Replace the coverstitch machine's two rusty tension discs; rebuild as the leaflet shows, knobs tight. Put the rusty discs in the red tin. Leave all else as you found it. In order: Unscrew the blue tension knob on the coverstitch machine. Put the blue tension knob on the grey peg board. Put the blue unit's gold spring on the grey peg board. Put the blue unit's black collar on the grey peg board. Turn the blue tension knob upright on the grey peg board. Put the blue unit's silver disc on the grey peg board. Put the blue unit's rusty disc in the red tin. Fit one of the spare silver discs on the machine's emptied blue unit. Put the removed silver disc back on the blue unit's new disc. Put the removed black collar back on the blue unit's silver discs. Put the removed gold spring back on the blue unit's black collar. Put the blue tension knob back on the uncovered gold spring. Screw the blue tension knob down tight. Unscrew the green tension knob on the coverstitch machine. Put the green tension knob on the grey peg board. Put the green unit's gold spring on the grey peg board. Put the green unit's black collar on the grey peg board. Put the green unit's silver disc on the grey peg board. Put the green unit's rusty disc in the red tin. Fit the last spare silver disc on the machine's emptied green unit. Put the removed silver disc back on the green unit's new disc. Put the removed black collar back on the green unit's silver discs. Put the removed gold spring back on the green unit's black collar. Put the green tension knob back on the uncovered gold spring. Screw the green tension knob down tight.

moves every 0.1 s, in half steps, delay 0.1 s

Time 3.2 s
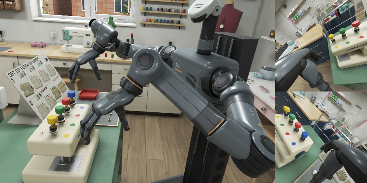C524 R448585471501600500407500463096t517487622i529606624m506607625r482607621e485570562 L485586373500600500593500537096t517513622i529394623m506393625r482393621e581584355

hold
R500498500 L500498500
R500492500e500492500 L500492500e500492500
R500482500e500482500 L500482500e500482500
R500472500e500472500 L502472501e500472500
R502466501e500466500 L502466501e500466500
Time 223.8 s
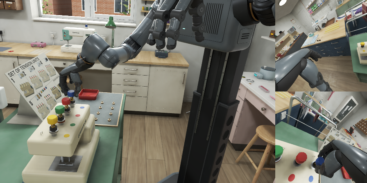C524 R442588438500600500407500537025t517524624i525566625m506565625r487542557e495555514 L523515347500600500578500563096t517513622i529394623m506393625r482393621e620513358

R502500501500424500500t500495500i501506500m500508500r500499503
R502500501500404500500t500498500m500508499r500499505
R502500501500392500500r500499505e476456600
R500498500500388500500m500502500r500499506
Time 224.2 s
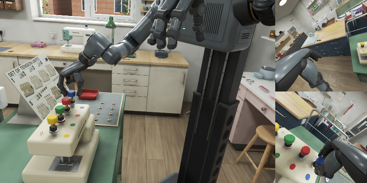C524 R442588438500600500402500480035t517520624i526572625m506573625r487541561e491550532 L523515347500600500577500563096t517513622i529394623m506393625r482393621e620513358

R500498500500388500500m500499500r500500505
R499498502497390500500
R499496502497392500500
R499498502498398499500
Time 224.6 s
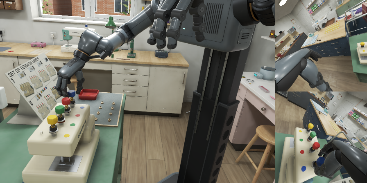C524 R442588438500600501448501415036t517520624i526573625m506573624r487540566e484535544 L523515348500600500577500563096t517513622i529394623m506393625r482393621e620513358

R497498500498406499500
R496498499500408500500
R497498500500406500500
R500498500500398497500
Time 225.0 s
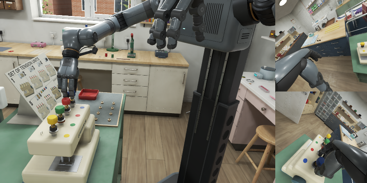C524 R442588438499600501516501401035t517520624i526573625m506573624r487541566e476526538 L523515348500600500577500563096t517513622i529394623m506393625r482393621e620513358

R501498498500392497500
R502496497501388498500
R504498498503386500500i500499500
R504498498501396498500t500505500i499494500m500495500
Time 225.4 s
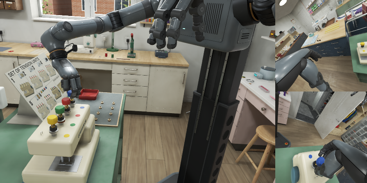C524 R442588439500600499581500442035t517520624i526573625m506573624r487541566e471525516 L523515348500600500577500563096t517513622i529394623m506393625r482393621e620513358

R501498498503410500500
R502498501502438501500t500505500i499494500m500495500
R502496501502472501500t500499500i499494500m500495500
R502498501i499494500m500495500
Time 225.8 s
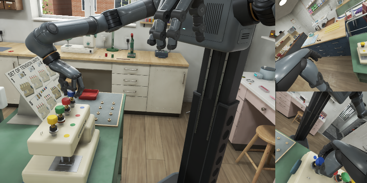C524 R442588438500600499600500494027t517523624i525566625m506567624r487541566e471523503 L523515347500600500577500563096t517513622i529394623m506393625r482393621e620513358

Ri499494500m500495500
Ri500499499m500495500 L500500500
R500500500501520498500m500495500
R498500499501554498500t500506499i500495498m500499499
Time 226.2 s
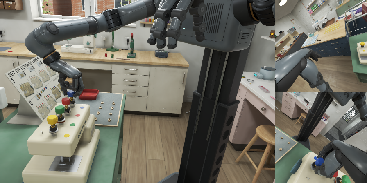C524 R442588438500600500600500493025t517521624i525563625m506562625r487541566e471524504 L523515347500600500577500563096t517513622i529394623m506393625r482393621e620513358

R499500502500584500500t500513497i499491498m500498498r500500498e500514588
R498500503497602500500t501517496i499489498m500496497r500500497
R498498503497610500500t502517496m500494497
R498498503498612499500i499489497r500500497
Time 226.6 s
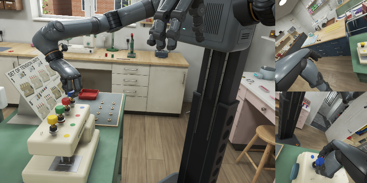C524 R442588438500600500576500435022t516524623i525562625m506562624r487541564e473527524 L523515347500600500577500563096t517513622i529394623m506393625r482393621e620513358

R498498503498608499500m500493497r500500497e523494599
R499500504498604499500e527498584 L500500500
R502500504498602499500r500500497e543538561
R501498506497602500500e556568539
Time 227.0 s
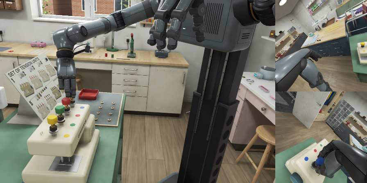C524 R442588438501600501508501400021t516525623i525563625m506563624r487541561e479530541 L523515347500600500577500563096t517513622i529394623m506393625r482393621e620514358

R501498506499604502500 L499498504
R502500504500606500500t504515497i499488496m500492497r500501498
R503500502500610500500
R503500502502612501500
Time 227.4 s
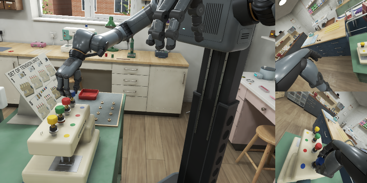C524 R442588438501600500436501423021t516525623i525563626m506563624r487541558e490545540 L523515347501600500577500563096t517513622i529394623m506393625r482393621e620513358

R503500502502612501500t503514497r500501499
R503500502502612501500
R504500501502610501500t501510498i499492498m500495498 L504500498
R506500499503596500500t500503500i500498500m500499500
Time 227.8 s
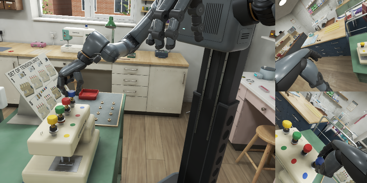C524 R441588438501600499400501505021t517524624i525563625m506562624r486542557e496556522 L523515347500600500578500563096t517513622i529394623m506393625r482393621e620513358

R506500499503574500500t499500500i500501500m500501500r500499501e511510422
R506500499503542500500t500499500i500502500m500502500
R504500501502504501500t500498499m500502499 L500498503
R502500501502460501500t500497500i500502500m500502500
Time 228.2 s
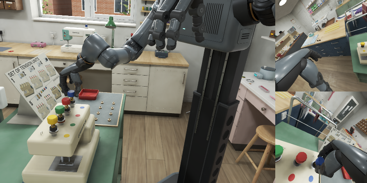C524 R441588438500600499407501538025t517524624i525566626m506565625r487541558e498557512 L523515347500600500578500563096t517513622i529394623m506393625r482393621e620513358

R502500501500426500500t500494500i501508499m500508500r500500502
R502500501500404500500t500497500i501509499r500499505e481476597
R502500501500394500500t501500500i501505499m500505500r500499506
R502498501500390500500t500502500r500499505
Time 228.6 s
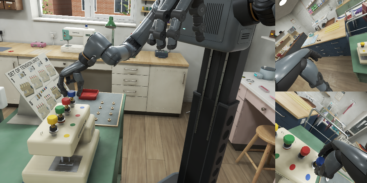C524 R442588438500600500402500482037t517519624i526574625m506572625r487541561e494553530 L523515347500600500577500563096t517513622i529394623m506393625r482393621e620513358

R500498500500388500500i500499500r500500504
R500498500498388499500i500499500e458426563
R497496500497390500500
R496498502497396500500
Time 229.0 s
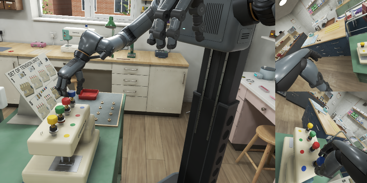C524 R443588438500600501446501416035t517521624i526573625m506573625r487540566e486539543 L523515347500600500577500563096t517513622i529394623m506393625r482393621e620513358

R497498500498398499500
R497498500501400498500e460464463
R498496499500398500500
R502496497500394497500 L501500498
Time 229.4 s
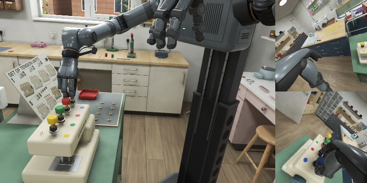C524 R442588439499600501519501402035t517521624i526573625m506573625r487540566e477530537 L523515348500600500577500563096t517513622i529394623m506393625r482393621e620514358

R501496498500390497500
R502498497500388497500
R502498497501388498500t500502500i500498500m500498500
R502498497503400500500t500505500i499495500m500495500
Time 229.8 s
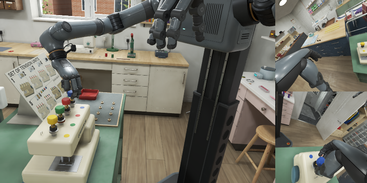C524 R442588439500600499584500446035t517521624i526573625m506573625r487540566e472527515 L523515348500600500577500563096t517513622i529394623m506393625r482393621e620514358

R501498498502414501500i499495500m500495500
R502498501502444501500t500505500i499495500m500495500
Rt500499500i499494500m500494500
R502498501i499494500m500495500
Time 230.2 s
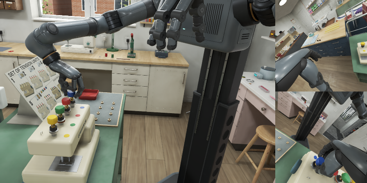C524 R442588438500600499600500494026t517524624i525567625m506567625r487540566e472525503 L523515347500600500577500563096t517513622i529394623m506393625r482393621e620513358

Ri499494500m500494500
R500498500501502498500t500503499i500498499m500499499
R500498500500528500500t501510498i500496498m500497498r500500499
R498500499500560500500t501516497i500494498m500495498r500500497
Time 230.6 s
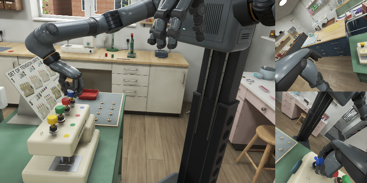C524 R442588438500600500600500492024t517523624i525564625m506563625r487540566e472525505 L523515347500600500577500563096t517513622i529394623m506393625r482393621e620514358

R498500503500588500500t502518496i499492498m500494498e503514590 L498500503
R500498503498602499500m500494498r500500497 L501498506
R500498503498610499500i499490497m500493497r500500497 L503498502
R500498503498612499500m500492497
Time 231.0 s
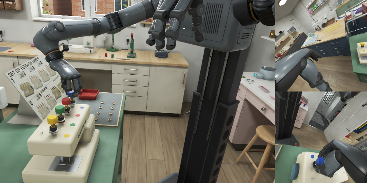C524 R442588438500600500573500432021t516526623i525564625m506563625r487541563e474529525 L523515348500600500578500563096t517513622i529394623m506393625r482393621e620513358

R499498502499608502500r500500497
R500500503499606502500e534514580 L499500502
R501498506497604500500r500501497e542532559
R501498506497602500500
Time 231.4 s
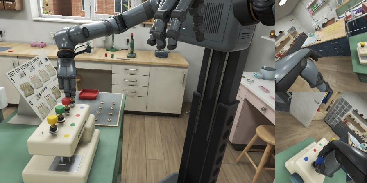C524 R442588438500600501502501400020t516526623i525564625m506563625r487541560e481533542 L523515347500600500577500563096t517513622i529394623m506393625r482393621e620513358

R500498503500604500500
R503498502500608500500i499489497r500501498 L503498502
R502500504499612502500
R502500504502612501500
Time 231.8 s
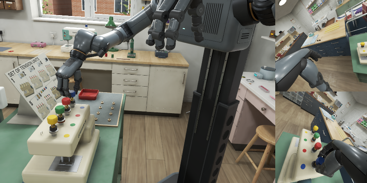C524 R442588438501600499431500428020t516527623i525565625m506563625r487542557e491546540 L522515347501600500577500563096t517513622i529394623m506393625r482393621e620513358

R502500501503612500500
R502500501503612500500
R504500501502604501500t501508499i500495499m500496499 L503500500
R504500501504590501500t500501500i500501500m500501500
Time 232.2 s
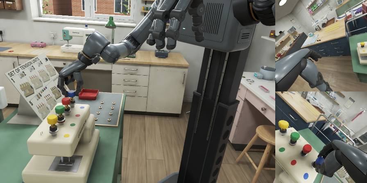C524 R441588438500600498400501510021t517526624i525564625m506562625r486542556e497557521 L523515347500600500578500563096t517513622i529394623m506393625r482393621e620513358

R504500501503566500500t500499500
R504500501503532500500i500502500m500502500
R502500501503490500500t500498500i500502500m500502500e491496509 L500498503
R502500501503448500500t500497500i500503500m500502500
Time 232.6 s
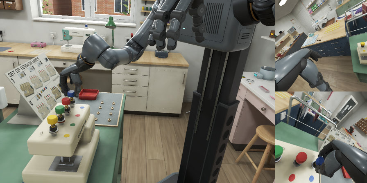C524 R442588438500600499407500537025t517525624i525567625m506565625r486542556e498558513 L523515347500600500578500563096t517513622i529394623m506393625r482393621e620513358

R500500503502418501500t500495500i501507499m500509499r500499504
R500500503500400500500t500497500i501505499r500498506
R502498501500392500500m500505500r500498507e476460600
R500498500500388500500r500499506
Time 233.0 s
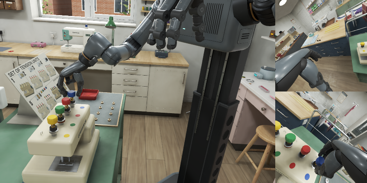C524 R442588438500600500403500476035t516521624i526573624m506573624r487541561e494553531 L523515348500600500578500563096t517513622i529394623m506393625r482393621e620513358

R500500500500388500500r500500504
R500498500498388499500i500499500r500500503
R497496500497390500500
R496498502497396500500
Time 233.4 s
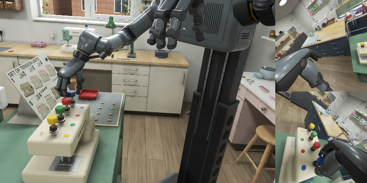C524 R442588438500600501451501413036t516521624i526573624m506573625r487540566e485538543 L523515347500600500577500563096t517513622i529394623m506393625r482393621e620513358

R496498502500398500500
R497498500500400500500
R500498497498398499500
R502498497500392497500
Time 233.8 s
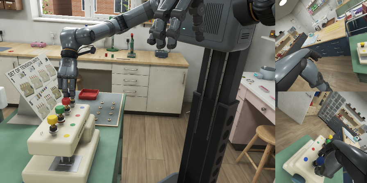C524 R442588439499600500524501403035t516521624i526572624m506573625r487540567e477529536 L523515347500600500577500563096t517513622i529394623m506393625r482393621e620513358

R501498498501390498500
R501498498501388498500
R504498498501390498500t500504500i500497500m500496500
R504498498501402498500t500506500i500496500m500494500
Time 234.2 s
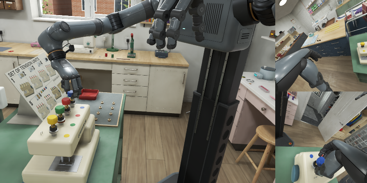C524 R442588439500600499587500450035t516521624i526572624m506573625r487540567e472527513 L523515347500600500577500563096t517513622i529394623m506393625r482393621e620513358

R501498498502422501500i500496500
R500498500502454501500t500502500i500496500m500494500
R502498501t500499500i500496501m500494500
Ri500496501m500494500
